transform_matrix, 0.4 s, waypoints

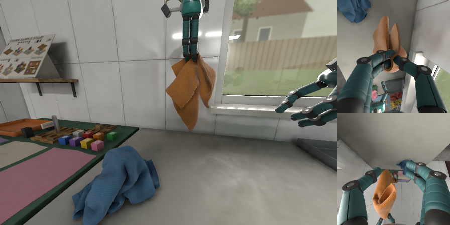R 539 -202 1008, 7 65 -76, -100 0 -9, 52, tips 0 -35 146, 12 34 147, -12 34 147. L 591 57 1160, 26 0 -97, 97 0 26, 0, tips 0 6 142, 12 -5 144, -12 -9 145. Base. Head 15 15. Camera 198 24 1080, 93 25 -26, 26 -97 0
right matrix: 0.054 -0.996 0.068 0.539 -0.760 0.003 0.650 -0.202 -0.648 -0.086 -0.757 1.008; gripper: 0.052; thumb: 0.000 -0.035 0.146; index: 0.012 0.034 0.147; middle: -0.012 0.034 0.147
left matrix: 0.001 0.965 0.262 0.591 1.000 -0.002 0.003 0.057 0.003 0.262 -0.965 1.160; gripper: 0.000; thumb: 0.000 0.006 0.142; index: 0.012 -0.005 0.144; middle: -0.012 -0.009 0.145
base: 0.000 0.000 0.000
head: 0.263 0.262

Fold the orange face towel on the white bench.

right matrix: 0.033 -0.991 0.130 0.530 -0.664 0.076 0.744 -0.177 -0.747 -0.111 -0.655 1.005; gripper: 0.045; thumb: 0.000 -0.031 0.145; index: 0.012 0.031 0.146; middle: -0.012 0.031 0.146
left matrix: 0.000 0.964 0.265 0.590 1.000 0.000 0.002 0.057 0.002 0.265 -0.964 1.160; thumb: 0.000 -0.011 0.132; index: 0.012 0.007 0.138; middle: -0.012 0.008 0.137
head: 0.264 0.265
